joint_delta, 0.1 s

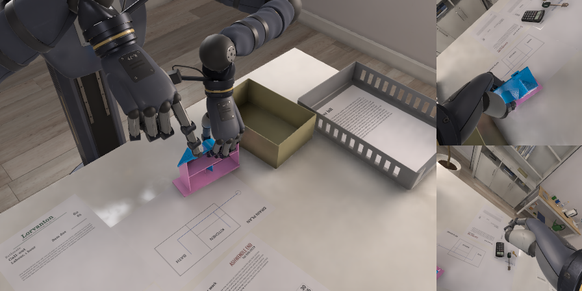R joints 99 35 -67 94 68 -98 53, 591 -152 330, 0 0 -100, 100 0 0, 0, tips 36 82 94, 29 111 122, 5 40 74, -10 37 71, -23 38 73. L joints 73 32 -77 111 65 -82 67, 466 32 76, -34 -10 -94, -92 23 31, 7, tips 15 -35 123, 19 -58 125, 4 -56 123, -13 -54 121, -28 -55 109. Torso joints 574. Camera 995 -384 764, -54 45 -71, 66 75 -2

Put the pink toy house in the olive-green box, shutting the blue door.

Rt496497501i500498499m500500493r500500490l502499485 L501499500500499499501493t501476490i500517493m500504498r501504498l501500500
